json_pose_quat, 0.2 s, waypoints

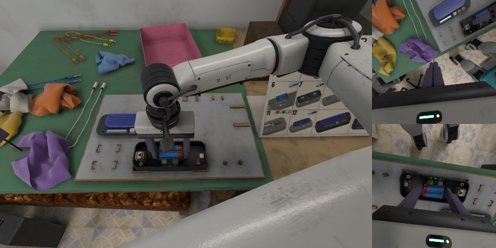R 379 -67 37, 0 0 -100, 34 94 0, 78. L 435 245 228, 0 0 -100, -63 -78 0, 2. Base. Head -21 54. Camera 138 -26 513, 55 -21 -81, -35 -94 0
{"right": {"position": [0.379, -0.067, 0.037], "rotation": [0.000, 0.172, 0.985, 0.000], "gripper": 0.078}, "left": {"position": [0.435, 0.245, 0.228], "rotation": [0.000, -0.942, 0.335, 0.000], "gripper": 0.002}, "base": [0.000, 0.000, 0.000], "head": [-0.360, 0.944]}

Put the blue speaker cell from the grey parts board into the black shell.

{"right": {"position": [0.379, -0.067, 0.047], "rotation": [-0.002, 0.175, 0.985, 0.001]}, "left": {"rotation": [-0.002, -0.942, 0.336, -0.002], "gripper": 0.000}, "base": [0.000, 0.000, -0.001], "head": [-0.373, 0.938]}
